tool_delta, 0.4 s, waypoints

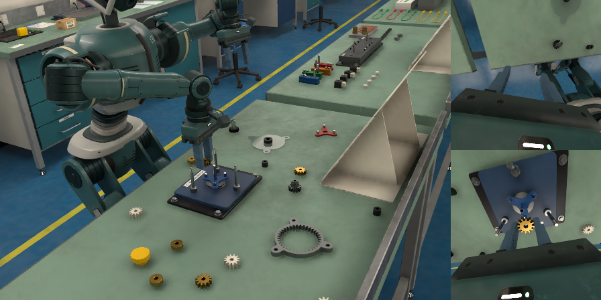R -92 582 1059, 1 100 0, -49 0 -87, 32. L 17 479 1556, 13 98 -16, -78 0 -62, 61. Base. Camera 669, -3 46 89, 100 6 0

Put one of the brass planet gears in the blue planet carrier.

R500500509500500500495 L500500500 B500500500
